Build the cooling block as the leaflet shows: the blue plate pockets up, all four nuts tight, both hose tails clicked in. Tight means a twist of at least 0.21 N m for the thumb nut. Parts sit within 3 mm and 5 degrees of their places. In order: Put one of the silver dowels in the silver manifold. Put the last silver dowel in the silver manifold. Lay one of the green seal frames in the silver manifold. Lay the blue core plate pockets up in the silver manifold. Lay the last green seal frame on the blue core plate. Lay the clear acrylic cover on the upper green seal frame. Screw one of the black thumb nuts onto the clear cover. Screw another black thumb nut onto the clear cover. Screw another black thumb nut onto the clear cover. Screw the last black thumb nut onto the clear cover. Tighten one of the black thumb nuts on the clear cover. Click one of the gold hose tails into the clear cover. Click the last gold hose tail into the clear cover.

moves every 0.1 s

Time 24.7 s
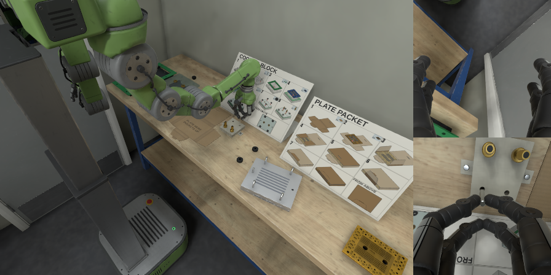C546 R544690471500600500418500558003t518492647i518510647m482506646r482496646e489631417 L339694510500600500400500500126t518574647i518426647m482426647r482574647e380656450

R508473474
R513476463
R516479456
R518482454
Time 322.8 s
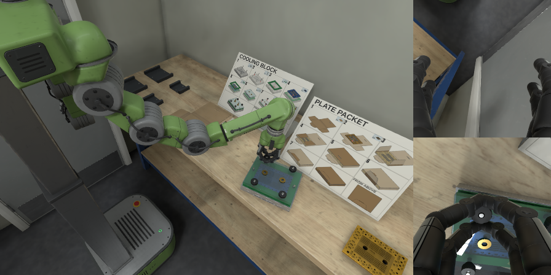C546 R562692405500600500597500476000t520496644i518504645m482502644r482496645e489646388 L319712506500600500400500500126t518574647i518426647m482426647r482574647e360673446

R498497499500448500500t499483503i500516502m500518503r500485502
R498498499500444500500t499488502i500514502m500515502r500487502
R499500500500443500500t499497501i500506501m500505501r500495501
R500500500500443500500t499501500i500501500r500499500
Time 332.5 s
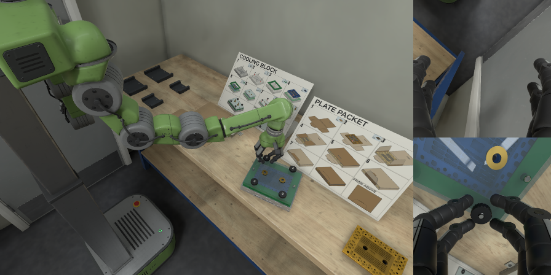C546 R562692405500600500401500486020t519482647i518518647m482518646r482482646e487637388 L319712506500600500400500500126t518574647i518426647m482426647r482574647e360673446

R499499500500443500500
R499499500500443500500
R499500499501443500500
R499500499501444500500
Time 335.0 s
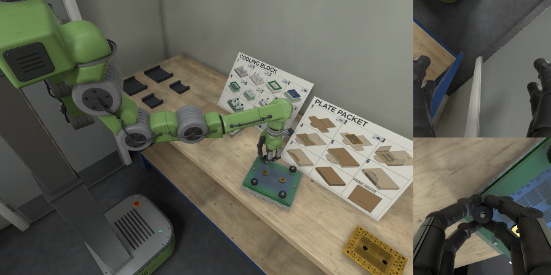C546 R562692405500600500526500404000t519493647i518509646m482507646r482494646e487632388 L318712506500600500400500500126t518574647i518426647m482426647r482574647e360673446

R499499499500553500500t499518490i500475487m500477487r500522487
R499499499500553500500
R499498500500552499500
R499498500500553499500
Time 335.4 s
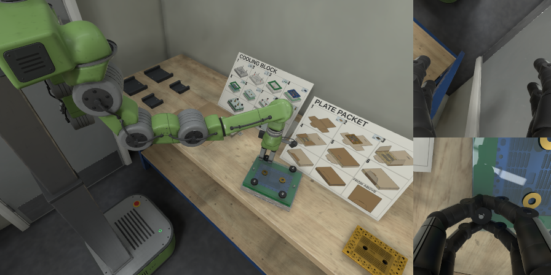C546 R562693405500600500449500414000t519498645i518504645m482506645r482495645e487635388 L319712505500600500400500500126t518574647i518426647m482426647r482574647e360673446

R499498500500553500500t499513493
R500498499500553500500
R499498499500553500500
R499498499500553500500r500521488
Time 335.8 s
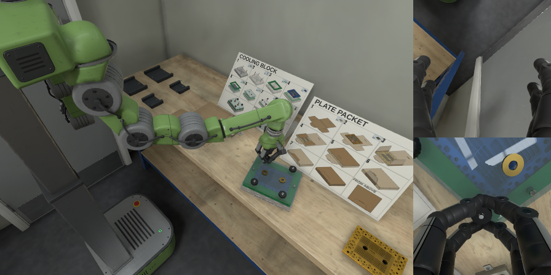C546 R562693405500600500402500478000t519497645i518504645m482506645r482495645e487638388 L319712506500600500400500500126t518574647i518426647m482426647r482574647e360673446

R500499499500552500500
R500499499500552500500t499514492
R499498499500553500500m500478488
R500499498500552500500
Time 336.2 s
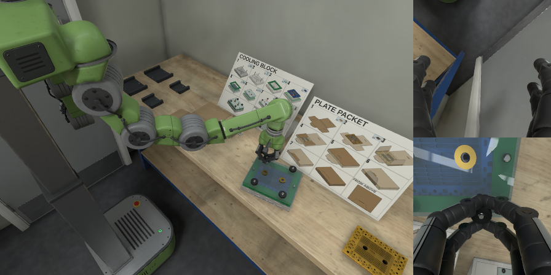C546 R562693405500600500416500555000t520498645i518504645m482506646r482495645e487641388 L318712506500600500400500500126t518574647i518426647m482426647r482574647e360673446

R500499498500552500500
R499498498500553500500
R499499498500553500500
R499499498500553500500
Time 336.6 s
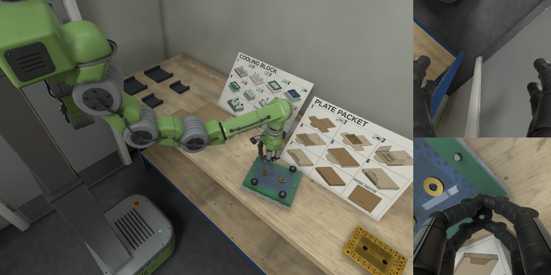C546 R562693405500600500481500598000t520499644i518505645m482506646r482495645e487643388 L319712506500600500400500500126t518574647i518426647m482426647r482574647e360673446

R499499498500553500500
R499499498500552501500
R499499498500550501500
R499499498500538500500
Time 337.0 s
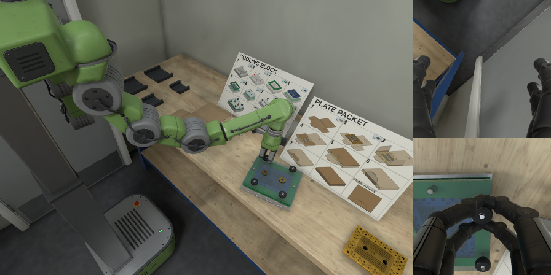C546 R562693405499600500557500582000t520499644i518505645m482506646r482495645e488644388 L319712506500600500400500500126t518574647i518426647m482426647r482574647e360673446

R499499498500525500500
R499499498500519500500
R499499498500517500500
R499499498500517500500
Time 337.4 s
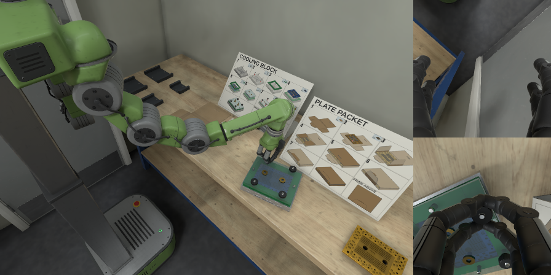C546 R562693405499600500581500559000t520499644i518506646m482506646r482495645e488645388 L319712506500600500400500500126t518574647i518426647m482426647r482574647e360673446

R499499498500517500500
R499499498500517500500
R499499498500517500500
R499499498500517500500
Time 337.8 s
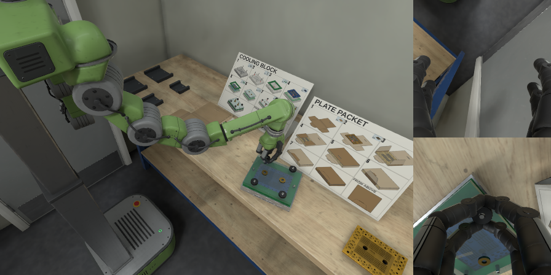C546 R562693405499600500593500536000t520499644i518506646m482506646r482495645e489646388 L319712506500600500400500500126t518574647i518426647m482426647r482574647e360673446

R499499498500517500500
R498499498499517500500
R499499498499520500500
R499499498500533500500
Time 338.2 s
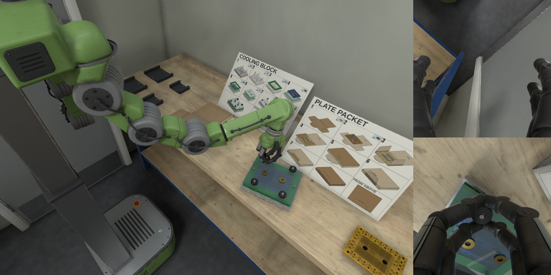C546 R562693405499600500600501508000t520499644i518506646m482506646r482495645e489646388 L319712506500600500400500500126t518574647i518426647m482426647r482574647e360673446

R498499498500542499500
R499499498500529500500
R499499499500510500500
hold
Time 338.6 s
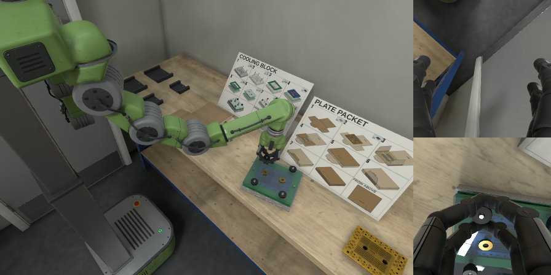C546 R562693405500600500595500468000t520499644i518506646m482506646r482495645e489647388 L319712506500600500400500500126t518574647i518426647m482426647r482574647e360673446

hold
R499498498t499510495i500482490m500481490r500517491
R499497498500496500500t499504497i500489494m500488494r500511494
R499497499500476500500t499492501i500502499m500502499r500497499
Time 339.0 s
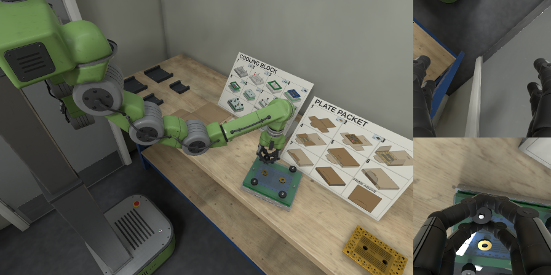C546 R562693405500600500597500475000t520499644i518505645m482506646r482494645e489647388 L319712506500600500400500500126t518574647i518426647m482426647r482574647e360673446

R498497499500454500500t499484502i500512501m500511501r500489501
R498497499500444500500t499482503i500514502m500512501r500487501
R498498498500443500500t498484503i500514502m500512502r500488502
R498499499500443500500t499494501i500506501m500506501r500494501
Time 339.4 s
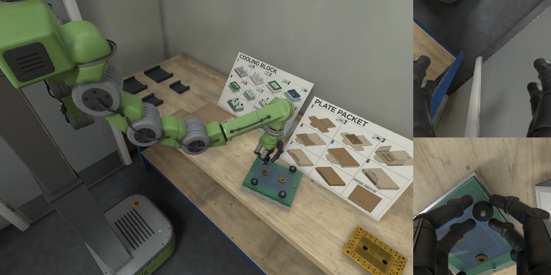C546 R562692404500600500584500554023t518480647i518519647m482517647r482482647e488645388 L318712505500600500400500500126t518574647i518426647m482426647r482574647e360673446

R499500500500443500500t499500500i500501500m500502500r500499500
R500500501500443500500t500502500
R500500500500443500500
R499499500500444500500e499491500 Le500501500
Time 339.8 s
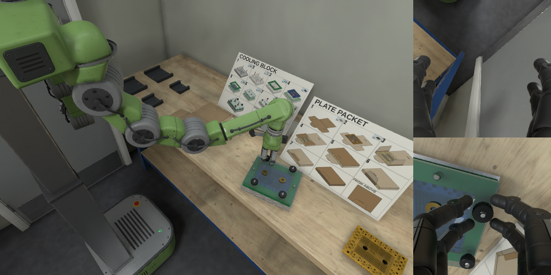C546 R562692405500600500513500599021t518481647i518519647m482518647r482481646e488644388 L319712506500600500400500500126t518574647i518426647m482426647r482574647e360673446

R498499499500444500500t500501500
R498499499500443500500
R499499500500443500500
R500500500500444500500
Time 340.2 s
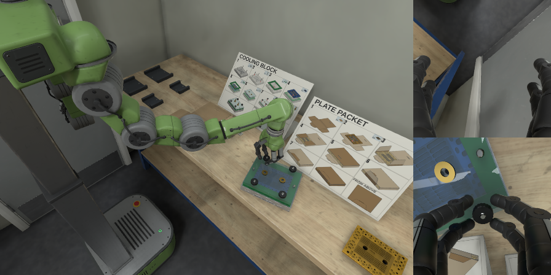C546 R562692405500600500433500574020t518482647i518518647m482518647r482482646e487641388 L318712505500600500400500500126t518574647i518426647m482426647r482574647e360674446

R500500499500444500500
R499499499500443500500
R499498499500443500500
R499499500500443500500
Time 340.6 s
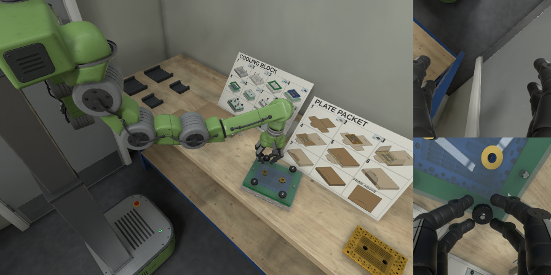C546 R562692405500600500400500496020t518482647i518518647m482518647r482482646e487638388 L319712505500600500400500500126t518574647i518426647m482426647r482574647e360674446

R499499500500443499500
R499499500500444499500
R499499499500443500500
R499500499500443500500
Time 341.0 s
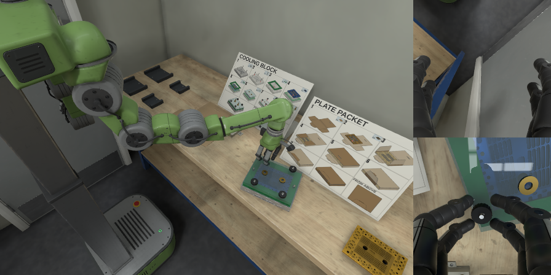C546 R562692405500600500438500421020t518482647i518518647m482518647r482482646e487635388 L319712506500600500400500500126t518574647i518426647m482426647r482574647e360674446

R499500499500444500500
R499499499500444500500
R499499500500443500500
R499499500500443500500
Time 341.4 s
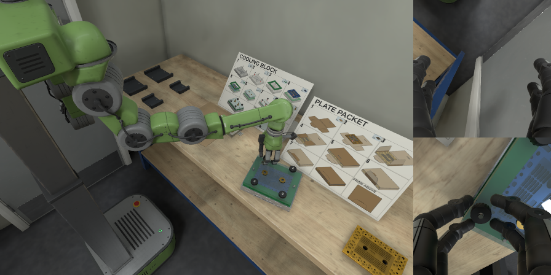C546 R562693405500600500520500402020t518482647i518518647m482518647r482482646e487632388 L319712505500600500400500500126t518574647i518426647m482426647r482574647e360674446

R499499500500447500500
R499499499501467500500e500492500
hold
R499499499500499500500
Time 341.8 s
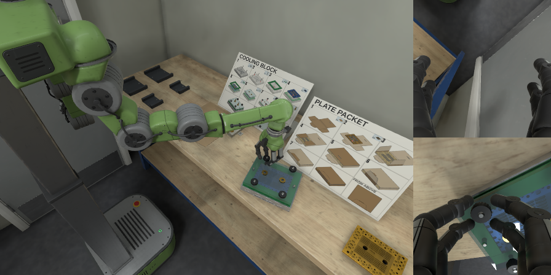C546 R562692405500600500557500418020t518482647i518518647m482518647r482482646e487629388 L319712505500600500400500500126t518574647i518426647m482426647r482574647e360673446

hold
Rt500504500i500497500m500497500r500502500
Rt500506500i500495500m500495500r500505500
Rt500506500i500495500
Rt500506500i500495500m500495500r500505500
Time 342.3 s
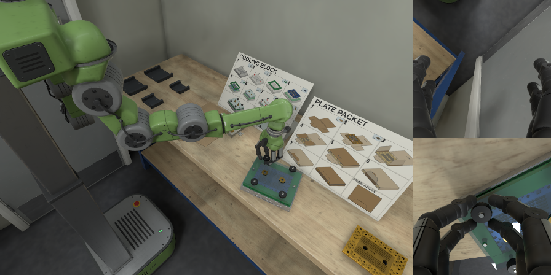C546 R562692405500600500556500417012t518487647i518515647m482514647r482485647e487629388 L319712505500600500400500500126t518574647i518426647m482426647r482574647e360673446

Rt500501500i500495500m500495500r500505500
Ri500495500m500495500r500505500
Rt500500499i500495500m500495500r500505500
Ri500494500m500495500r500505500
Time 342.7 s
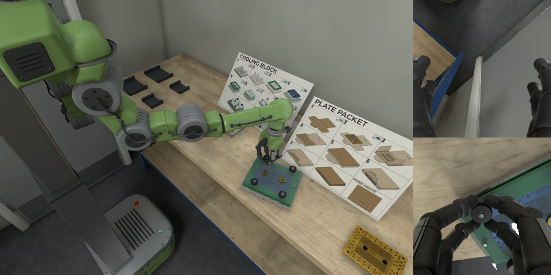C546 R562692405500600500556500417006t518488647i518510647m482509647r482490647e487629388 L319712506500600500400500500126t518574647i518426647m482426647r482574647e360673446

R499500499500504500500i500494500m500495500r500505500
R499500499500522500500t500504499i500495498m500496499r500504499
R499499500500542500500t500510496i500487493m500489494r500512494
R499500500500551500500t500514494i500482490m500482490r500518490
